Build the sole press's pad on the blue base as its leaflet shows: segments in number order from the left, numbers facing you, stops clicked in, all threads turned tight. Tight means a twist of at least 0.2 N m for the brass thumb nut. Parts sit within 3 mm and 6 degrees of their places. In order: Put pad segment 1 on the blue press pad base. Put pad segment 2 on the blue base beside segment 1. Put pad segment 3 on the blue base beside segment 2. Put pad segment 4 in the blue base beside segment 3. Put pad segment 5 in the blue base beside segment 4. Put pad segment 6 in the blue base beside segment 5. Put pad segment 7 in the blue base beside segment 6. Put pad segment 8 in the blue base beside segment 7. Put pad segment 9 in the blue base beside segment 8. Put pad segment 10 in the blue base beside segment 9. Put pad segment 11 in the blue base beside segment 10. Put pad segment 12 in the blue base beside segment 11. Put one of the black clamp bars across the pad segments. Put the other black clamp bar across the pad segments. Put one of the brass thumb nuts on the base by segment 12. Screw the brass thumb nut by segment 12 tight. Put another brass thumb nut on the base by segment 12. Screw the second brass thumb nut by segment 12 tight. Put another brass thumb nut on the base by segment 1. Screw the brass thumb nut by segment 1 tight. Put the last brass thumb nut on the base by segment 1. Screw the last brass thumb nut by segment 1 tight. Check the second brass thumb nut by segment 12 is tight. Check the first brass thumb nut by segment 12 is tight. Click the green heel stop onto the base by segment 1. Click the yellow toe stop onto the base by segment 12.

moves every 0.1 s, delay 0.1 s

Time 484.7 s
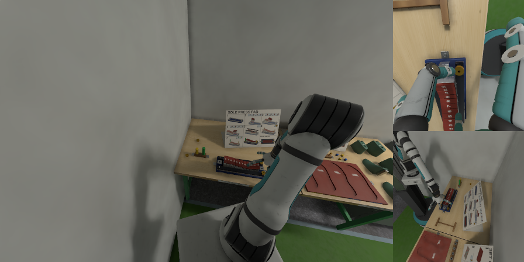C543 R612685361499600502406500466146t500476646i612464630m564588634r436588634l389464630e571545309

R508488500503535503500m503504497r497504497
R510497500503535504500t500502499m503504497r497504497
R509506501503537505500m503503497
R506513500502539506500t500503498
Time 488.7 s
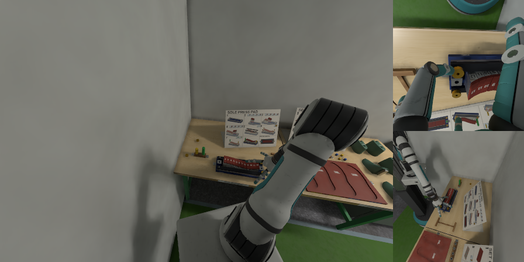C543 R611693364492598517454481587158t500471647i612464630m568593630r431595629l389464630e577548311

R482501499t500518492
R498500489t500520491
R514499480t500516491
R527499493t500501499
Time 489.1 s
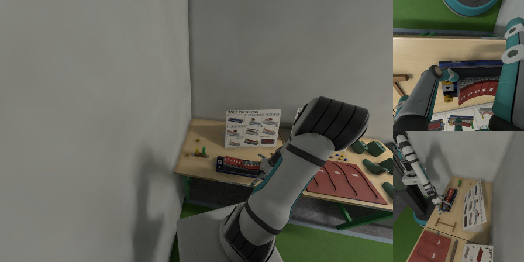C543 R608694360491598517455481587147t500489639i612464630m568593630r431595629l389464630e576547309

R530499512t500491504
R509500517t500488507
R486500512t500491505
R478499504t500495503
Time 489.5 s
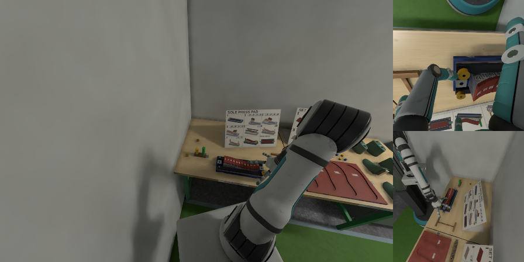C543 R614694364491598517455480587152t500482642i612464630m568593630r431595629l389464630e579549310

R478500496
R478502496t500511494
R482500499t500516493
R497499490t500519491
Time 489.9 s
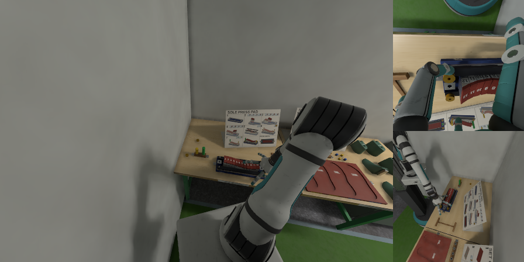C543 R607694363491598517455481587156t500476645i612464630m568593630r431595629l389464630e576547311

R514499481t500516491
R527500492t500501499
R530500512t500492504
R509500517t500488507
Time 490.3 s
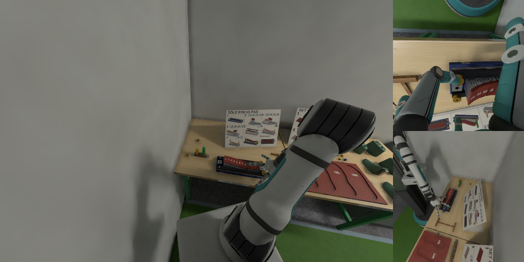C543 R614694360491598518455480587146t500490637i612464630m568593630r431595629l389464630e578548309

R486499512t500491505
R478499503t500495503
R479500496t500501500
R478501496t500512494
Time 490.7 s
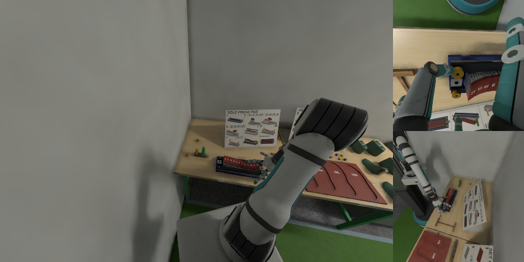C543 R611694364491598517454481587158t500471647i612464630m568593630r431595629l389464630e577549311

R482500499t500517493
R497500490t500520491
R514500481t500516491
R527500492t500501499
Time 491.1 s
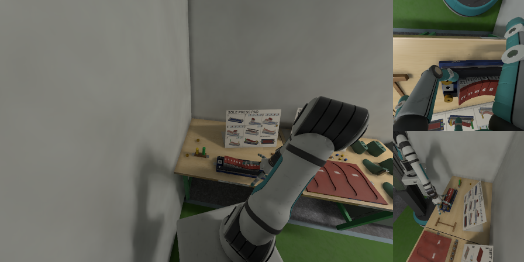C543 R608694360491598517455481587147t500489639i612464630m568593630r431595629l389464630e576547309

R530499512t500491504
R509500517t500488507
R486500512t500491505
R478499503t500495503
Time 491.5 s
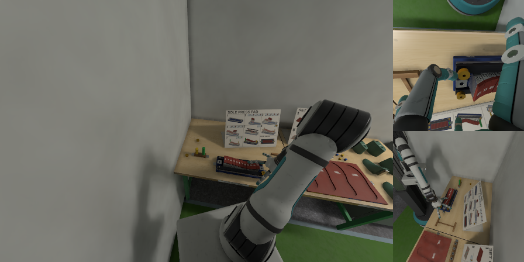C543 R614694364491598517455480587152t500482642i612464630m568593630r431595629l389464630e579550310

R478500496
R478501497t500511494
R482500499t500515493
R498499489t500518492
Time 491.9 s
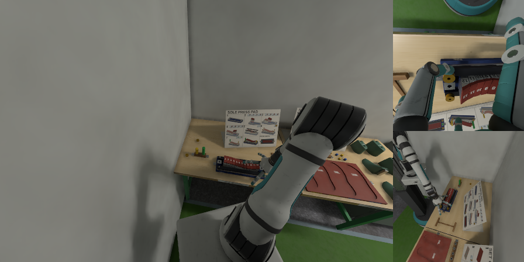C543 R607694363491598517455481587156t500475645i612464630m568593630r431595629l389464630e576548311

R514499481t500516491
R526500492t500501499
R529501510t500493504
R519501512t500489506
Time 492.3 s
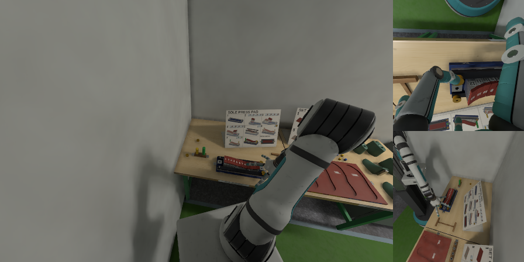C543 R614694360491598518455480587147t500490638i612464630m568593630r431595629l389464630e578548309

R506500505t500492505
Rt500495503
hold
hold
